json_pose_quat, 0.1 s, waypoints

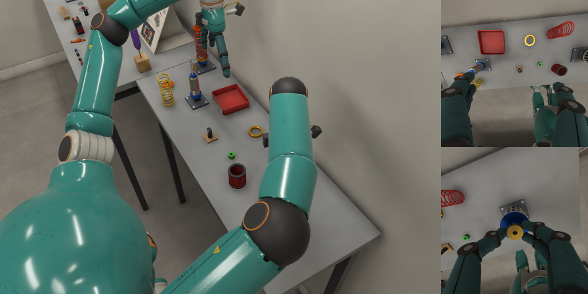R 516 61 139, 0 0 -100, -13 -99 0, 23, tips 0 -21 146, 12 20 147, -12 19 147. L 476 384 274, 0 0 -100, 0 -100 0, 126, tips 0 75 145, 12 -74 147, -12 -74 147. Base. Camera 240 -401 826, 18 64 -75, 94 -34 -7
{"right": {"position": [0.516, 0.061, 0.139], "rotation": [0.000, -0.998, 0.067, 0.001], "gripper": 0.023, "thumb": [0.000, -0.021, 0.146], "index": [0.012, 0.020, 0.147], "middle": [-0.012, 0.019, 0.147]}, "left": {"position": [0.476, 0.384, 0.274], "rotation": [0.000, 1.000, 0.000, 0.000], "gripper": 0.126, "thumb": [0.000, 0.075, 0.145], "index": [0.012, -0.074, 0.147], "middle": [-0.012, -0.074, 0.147]}, "base": [0.000, 0.000, 0.000]}

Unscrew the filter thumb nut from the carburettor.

{"right": {"position": [0.516, 0.060, 0.139], "rotation": [0.000, -0.999, 0.054, 0.001], "gripper": 0.006, "thumb": [0.000, -0.020, 0.146], "index": [0.012, 0.014, 0.147], "middle": [-0.012, 0.013, 0.147]}}
